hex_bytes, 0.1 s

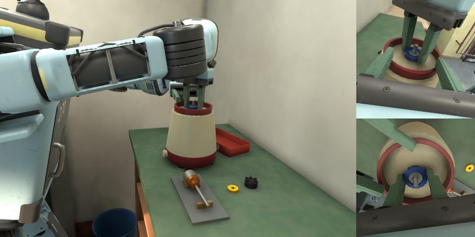R 57 206 805, 1 100 0, 86 -1 -51, 39. L 47 194 849, 18 15 -97, -98 0 -18, 76. Base. Camera 399, 1 30 95, 100 -3 0

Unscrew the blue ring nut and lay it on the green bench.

80080080080A7FD7FABC58008008008008008004F2800800800
